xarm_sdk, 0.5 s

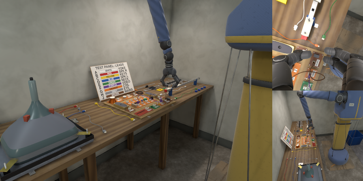R -135 -719 844, -20 -3 -98, -41 91 6, 34, tips 0 -29 159, 15 28 160, -15 27 160. Base. Camera 960 195 1232, -59 -75 -29, -78 62 0
arm.set_servo_cartesian([-134.8, -718.6, 843.6, 176.7, -11.0, -155.3])
arm.set_gripper_position(187)
arm.move_thumb(0.0, -28.8, 158.8)
arm.move_index(15.2, 27.5, 159.9)
arm.move_middle(-15.2, 27.1, 160.3)
base.move(0.0, 0.0, 0.0)

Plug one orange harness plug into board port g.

arm.set_servo_cartesian([-137.4, -720.4, 804.8, 176.3, -10.9, -150.2])
arm.set_gripper_position(196)
arm.move_thumb(0.0, -29.5, 158.8)
arm.move_index(15.2, 28.5, 159.8)
arm.move_middle(-15.2, 27.7, 160.3)
base.move(0.0, 0.1, 0.0)
